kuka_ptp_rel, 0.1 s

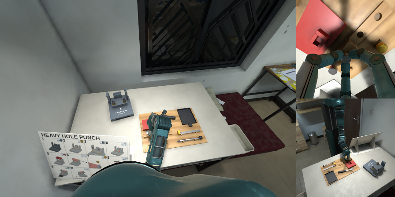R joints 43 4 119 23 -89 150, 369 -213 64, 0 0 -100, -99 12 0, 14, tips 0 -14 152, 14 8 152, -14 8 152. Torso joints 684. Base. Head -26 50. Camera 99 -34 775, 58 -29 -77, -44 -90 0

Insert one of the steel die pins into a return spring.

PTP_REL {A1 0.01, A2 0.92, A3 1.67, A4 0.01, A5 -2.39, A6 0.99}
GRIP(0.2)
SET_thumb({thumb_x 0.0, thumb_y -1.1, thumb_z 0.2})
